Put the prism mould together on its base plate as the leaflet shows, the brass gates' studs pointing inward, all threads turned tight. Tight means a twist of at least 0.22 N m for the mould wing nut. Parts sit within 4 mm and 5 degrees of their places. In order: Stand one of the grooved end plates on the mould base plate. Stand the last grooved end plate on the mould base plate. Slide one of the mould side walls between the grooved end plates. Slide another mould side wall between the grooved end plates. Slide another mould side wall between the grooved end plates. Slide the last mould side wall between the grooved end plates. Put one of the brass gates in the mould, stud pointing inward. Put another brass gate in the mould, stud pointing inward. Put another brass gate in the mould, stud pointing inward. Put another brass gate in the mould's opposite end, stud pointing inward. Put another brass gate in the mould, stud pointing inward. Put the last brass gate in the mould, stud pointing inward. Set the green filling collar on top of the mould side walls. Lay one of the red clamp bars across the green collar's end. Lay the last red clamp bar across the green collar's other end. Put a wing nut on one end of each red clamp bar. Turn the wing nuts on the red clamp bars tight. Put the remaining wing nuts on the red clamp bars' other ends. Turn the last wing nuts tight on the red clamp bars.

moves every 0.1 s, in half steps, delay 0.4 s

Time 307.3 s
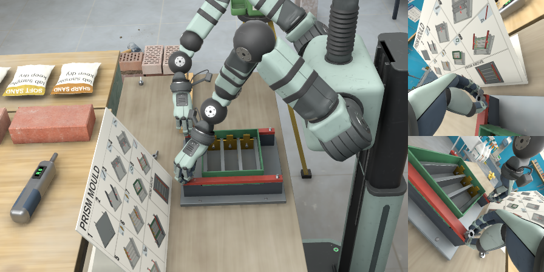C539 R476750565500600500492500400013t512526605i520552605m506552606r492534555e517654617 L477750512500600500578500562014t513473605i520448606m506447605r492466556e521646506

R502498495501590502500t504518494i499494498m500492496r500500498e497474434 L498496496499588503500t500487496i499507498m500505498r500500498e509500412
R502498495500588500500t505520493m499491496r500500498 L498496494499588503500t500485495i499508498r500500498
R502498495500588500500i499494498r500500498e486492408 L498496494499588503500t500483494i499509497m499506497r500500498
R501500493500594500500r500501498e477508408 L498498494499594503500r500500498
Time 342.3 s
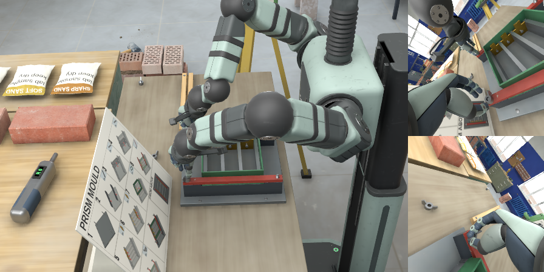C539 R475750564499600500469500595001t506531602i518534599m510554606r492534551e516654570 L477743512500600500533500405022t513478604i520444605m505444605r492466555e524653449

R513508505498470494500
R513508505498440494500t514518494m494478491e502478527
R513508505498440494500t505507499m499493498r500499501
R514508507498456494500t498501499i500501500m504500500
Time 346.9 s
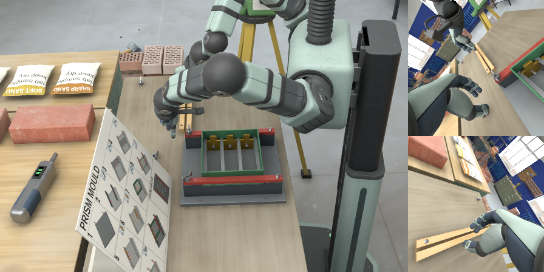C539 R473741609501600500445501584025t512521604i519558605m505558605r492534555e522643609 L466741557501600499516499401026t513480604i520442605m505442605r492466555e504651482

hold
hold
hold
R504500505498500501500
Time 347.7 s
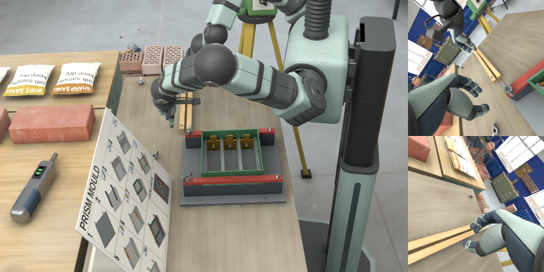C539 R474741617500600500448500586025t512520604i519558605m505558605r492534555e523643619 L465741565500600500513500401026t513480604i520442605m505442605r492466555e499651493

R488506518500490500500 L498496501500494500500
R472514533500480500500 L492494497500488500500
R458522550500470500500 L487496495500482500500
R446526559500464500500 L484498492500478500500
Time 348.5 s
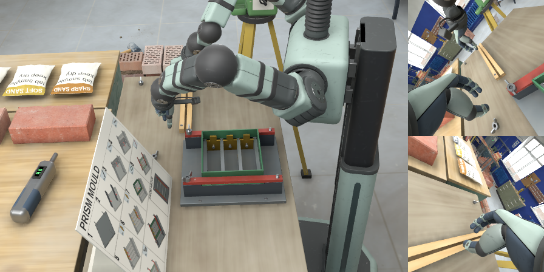C539 R469743622501600500437500578025t512520604i519558605m505558605r492534555e521645624 L463740563501600500521500402026t513480604i520442605m505442605r492466555e499651492

R442520565501460502500 L478510488500472500500
R441518563500460500500 L478514488500472500500
R441518563500460500500 L478524488500470500500
R441516563501460502500 L480536489500472500500
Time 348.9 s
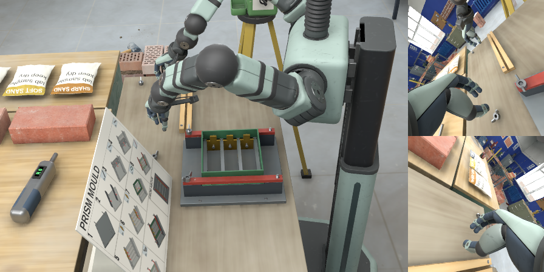C539 R456749635501600500418501557025t512520604i519558605m505558605r492534555e518649638 L458741561501600500540499408026t513480604i520442605m505442605r492466555e500651491

R442512560501462502500 L484548492500476500500
R447510556500464500500 L488556492498482501500
R460512544500470500500 L495550493499488503500
R473514530501480502500 L498536496
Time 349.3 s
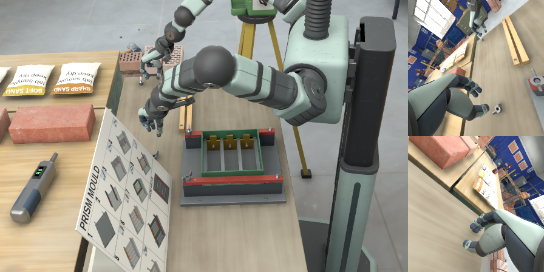C539 R441754650501600501404501527025t512520604i519558605m505558605r492534555e517657650 L452745558501600500561499421026t513480604i520442605m505442605r492466555e498652492

R491508515501490502500 L502518499
L504504498500500500500
R502496499
hold
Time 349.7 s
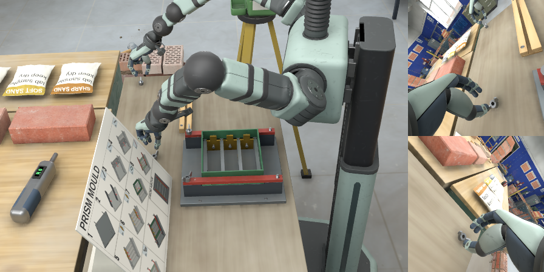C539 R431757661502600501400502504025t512520604i519558605m505558605r492534555e514667656 L450756557500600499570499429026t513480604i520442605m505442605r492466555e493657495

hold
L500500500
hold
R503498497
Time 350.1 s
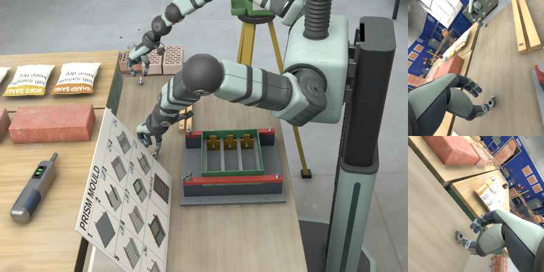C539 R430758662501600501400501501025t512520604i519558605m505558605r492534555e514670657 L450757556500600500570499429026t513480604i520442605m505442605r492466555e492659496

hold
R501498497
hold
hold
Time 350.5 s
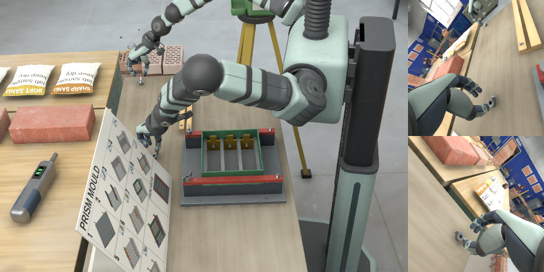C539 R430758662501600501400501501025t512520604i519558605m505558605r492534555e513670657 L450758557501600500570499429026t513480604i520442605m505442605r492466555e492659496

hold
R504502500500492500500 L503518497
R504504500500484500500 L502536495
R503506501500478500500 L501542497
R502508499500472500500 L502536499t500499500i500501500m500502500
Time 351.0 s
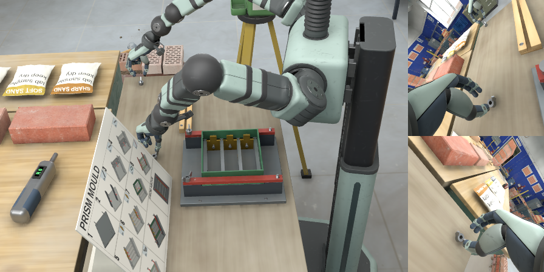C539 R430758662501600501400501501025t512520604i519558605m505558605r492534555e513670657 L450758557501600500570499429026t513480604i520442605m505442605r492466555e492659496

R502518499500476500500 L502520499t500495500i500504500m500505500
R504528500501484502500
R504534500501492502500 Li500505500m500505500
R502530499 Lt500497500i500505500m500505500
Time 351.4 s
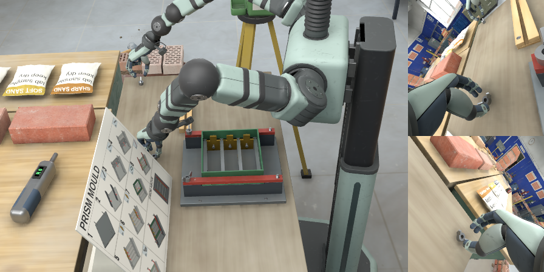C539 R430759662501600501400501491025t512520604i519558605m505558605r492534555e513671658 L450764556501600500570499429026t513480604i520442605m505442605r492466555e489663496

R502518499 Lt500497500i500505500m500505500
L502500499t500497500i500505500m500505500
Lt500501500i500499500m500506500
Rt500501500i501499500m500499500 Lt500496499i500502499m500501499
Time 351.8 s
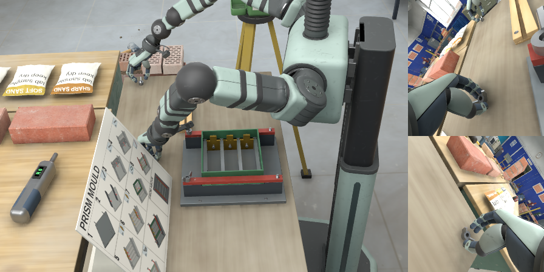C539 R430765662500600502402501478025t512520604i519558605m505558605r492534555e512677660 L450766556501600500570499429017t513476604i520446605m505447605r492466555e488665497

Rt500504500i501496500m500495500 Lt501491498i499504499m500502498r500500498
Ri500496500
Rt500504500i500495500m500495500 Lt501491498i499505499m500503499r500500497
Rt500503500i500495500m500495500
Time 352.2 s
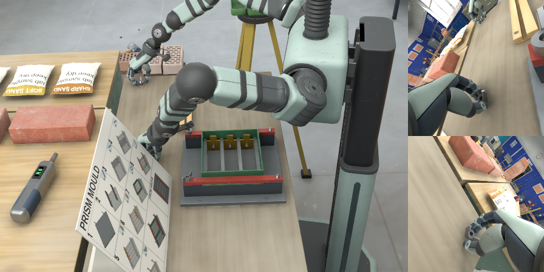C539 R430767662500600502402501478025t512520604i519558605m505558605r492534555e512678660 L450766556500600500570500429012t513475605i520449606m505452606r492466555e488665497

Rt500503500i500495500m500495500 Li499506498r500500498
Rt500503500i500495500m500495500 Lr500500498
Rt500498500i499500500m500495500 Lt501491497r500500498
Rm500495500 Lr500500498
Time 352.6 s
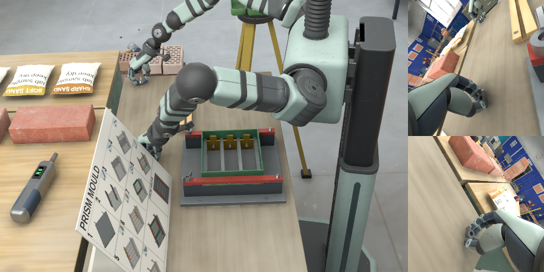C539 R430767662500600502402501478017t513524604i520554605m505554605r492534555e512678660 L450766556501600500570499429010t513473604i520449606m505452605r492466553e488665497

Rt500504499i499497499m500499499 Lr500500498
Rt501510498i500494499m500500499r500500499 Lm500503498r500499498
Rt501511498m500500499r500500497 Lt501490497
Rt501509498m500498499 Li499506498r500499499
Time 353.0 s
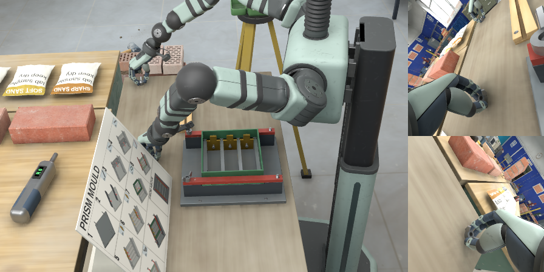C539 R430767662500600502402501478012t512525604i520551606m505548605r492534555e512678660 L450766556501600500570499429010t513473604i520449606m505452605r492466551e488665497

Lr500499499
Ri498494498m500497499r500500498
Rr500500498 Lt501489497r500499499
Rt502508498r500500498
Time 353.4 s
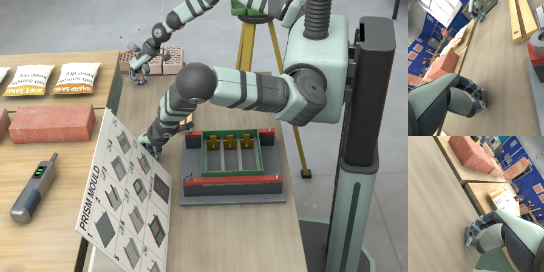C539 R430767662500600502402501478010t512526604i520550606m505548605r492534554e512678660 L450766556501600500570499429010t513473604i520449606m505452605r492465548e488665497

Rr500500498 Li499507498m500504499
Rt502509498r500500498 Lt502489497
Rr500501498
hold
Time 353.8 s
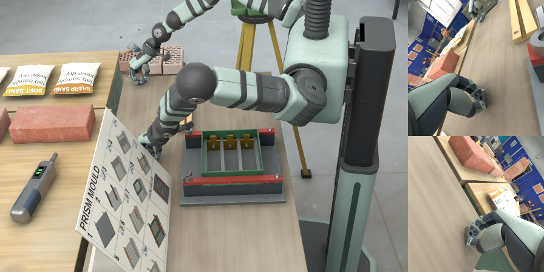C539 R430767662500600502402501478010t512527604i520550606m506547605r492534552e512678660 L450766556501600500570499429010t513473604i520450606m505452605r492464547e488665497

Rt502510497i499493498r500501499
Rr500501499
hold
Rt502511496i499493497m499497498r500501499
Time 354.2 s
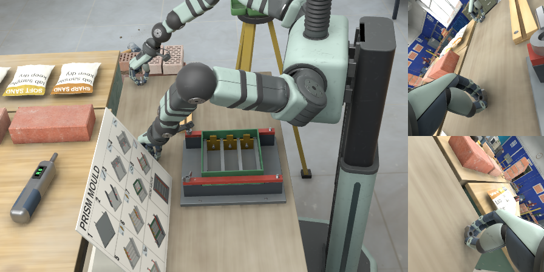C539 R430767662500600502402501478010t512526604i520550606m506547605r492534549e512678660 L450766556501600500570499429010t513473604i520449606m506452605r492464547e488665497

R502488499t502511497 L502486499
R504468498 L502460499e513480490
R505440496500498500500t502510497i498491497 L503428501502494499500
R511418491500494500500 L508404503502484499500
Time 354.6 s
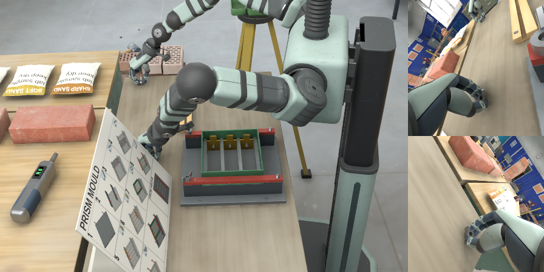C539 R430767662500600502402501478009t512527604i520550606m506547605r492535548e512678660 L450766556500600500570499429010t513473604i520449606m506452605r492464547e488665497

R519408484500486500500 L513402505500474500500
R531410475500478500500 L517418510500468500500
R538430467500472500500 L517442510500462500500
R544456458500466500500e529466508 L515464511500460500500
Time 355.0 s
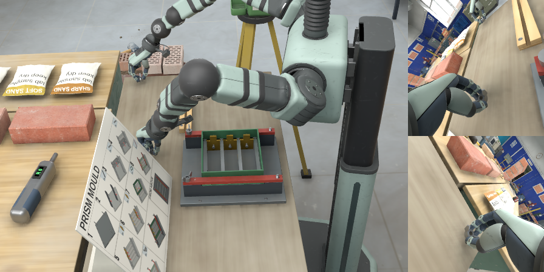C539 R430761662500600502403501478008t512528604i521551606m505546604r492536547e513674660 L449759556501600500571499430010t513473604i520449606m506452605r492464547e491660495

R545480456499464498500m500499500 L515480509500460500500
R545490456499464498500 L516488508500460500500
R546496455500464500500 L519494510500462500500
R548498454500464500500 L519496510500462500500
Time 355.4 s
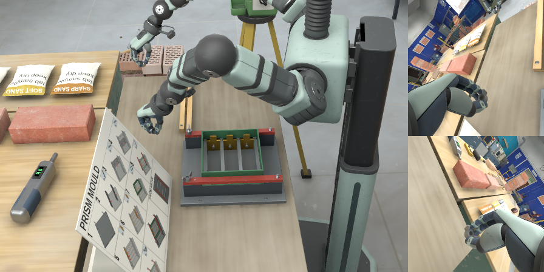C539 R435743657500600502407500464008t512528604i521551606m505546604r492536547e520660659 L452742557500600500585500448010t513473604i520449606m506452605r492464547e500647498

R548498454499464498500 L517498510500460500500
R546498455499466498500 L518500508500460500500
R546500455500464500500 L518500508500460500500
R544500454500464500500 L518500508500460500500
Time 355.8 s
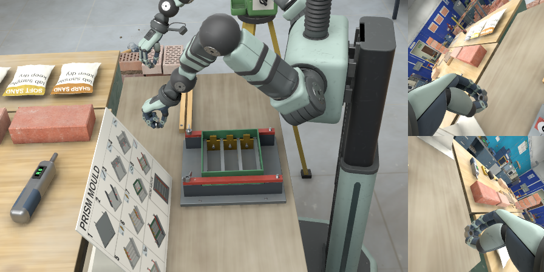C539 R445741647500600502420501440008t512528604i521551606m505546604r492536547e524656660 L455739559500600500597500475010t513473604i520449606m506452605r492464547e503641510

R546500453499464498500 L516500508500460500500
R548498452499464498500 L516500507500460500500
R546498455500464500500 L516500507500460500500
R546498453500464500500 L517500506500460500500
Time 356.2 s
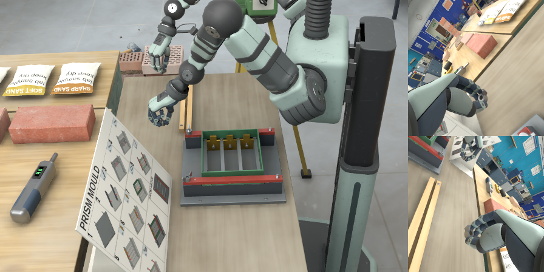C539 R454741637499600501438501421008t512528604i521551606m505546604r492536547e526652659 L459739560500600499600500504010t513473604i520449606m506452605r492464547e505639524

R545500456499466498500 L517500506500462500500
R545498456497466499500 L516500507499462498500
R540498460500470500500 L515500505499466498500
R530498468500476500500 L512500504500474500500t503489497i498508497
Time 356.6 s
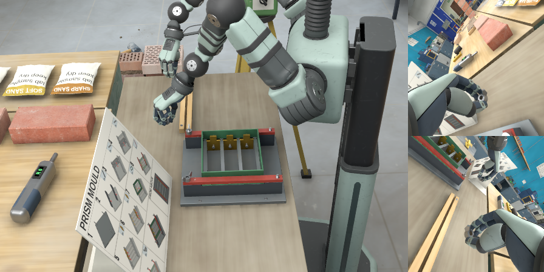C539 R464741628499600501461501408008t512528604i521551606m505546604r492536547e527650657 L461739562500600499594501534010t513473604i520449606m506452605r492464547e507639535

R521500478500484500500 L509500501500484500500
R511500489
L502500499
hold
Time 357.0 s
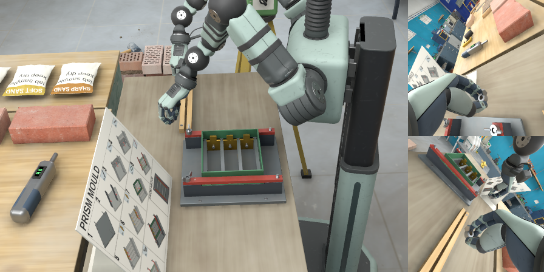C539 R472741619499600500485500401008t512528604i521551606m505546604r492536547e527647653 L465739564500600498581501558010t513473604i520449606m506452605r492464547e508641543

hold
hold
hold
L502500495
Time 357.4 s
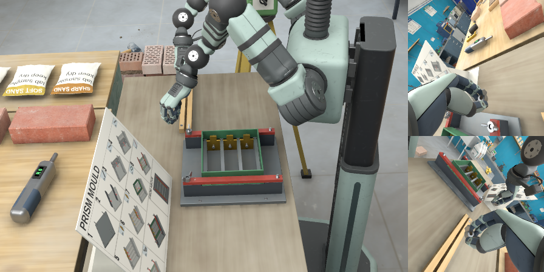C539 R475741616499600500492500400008t512528604i521551606m505546604r492536547e526647651 L465739564500600498577501564010t514473604i520449606m506453605r492464547e508642545

hold
Rt503509497i498490496m501499500 Lt500488496m499502499
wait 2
B497501501
B490503504
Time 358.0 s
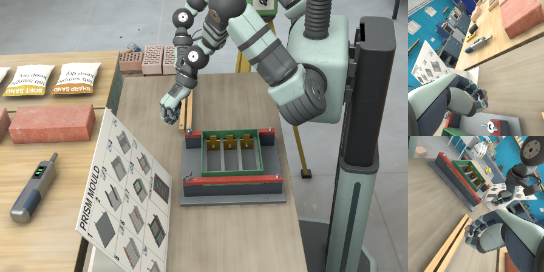C539 R475741616499600500492500400008t512528604i521551606m505546604r492536547e526647651 L465739564500600498577501564010t514473604i520449606m506453605r492464547e508642545

B479506508
B467510513
B457513517
B449515520
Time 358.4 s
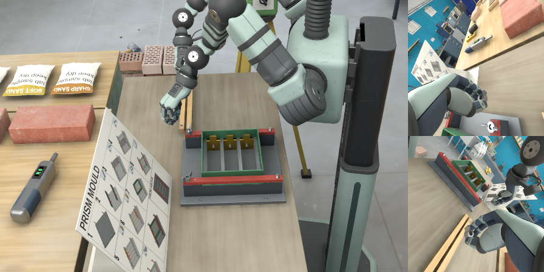C539 R475741616500600500492500400008t512527604i521550605m506546605r492536547e527647651 L465740564500600498577501564009t513473604i520449606m505452605r492464547e508642545

B442517522
B438518524
B435519525
Rt504510497 B437518525
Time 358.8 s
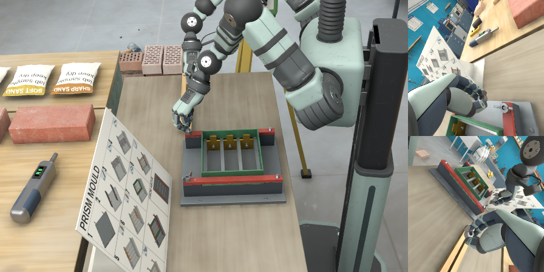C539 R485741606500600500495500400008t512527604i521550605m506546605r492536547e536646643 L477740553500600498575501566009t513473604i520449606m505452605r492464547e521642536

B439517524
B444516522
B450515520
B459512516
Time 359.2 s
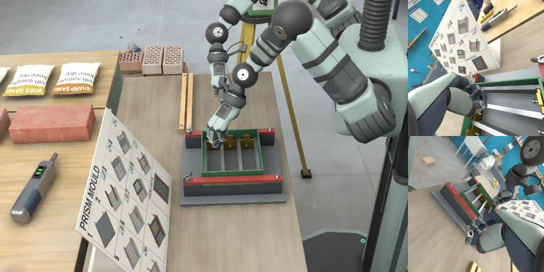C539 R507741587499600500502500400008t512527604i521550605m506546605r492536547e554647627 L503739533500600498570501571009t513473604i520449606m505452605r492464547e547642519

B468510513
B479506508
B491503504
hold
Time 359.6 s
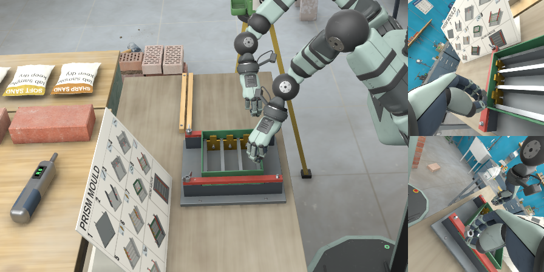C539 R528741570499600500509500400008t513527604i521550605m506546605r492536547e572647614 L528739516500600498565501576009t513473604i520449606m505452605r492464547e572642505

hold
hold
hold
hold
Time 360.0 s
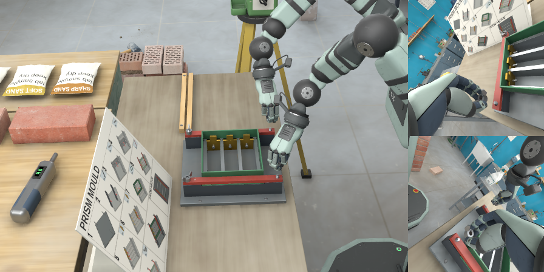C539 R537741563499600500511501401008t513527604i521550605m506546605r492536547e580647608 L538739510500600499563501578009t513473604i520449606m505452605r492464547e583642500

hold
hold
hold
R499514503497500499500 L505518502499500503500
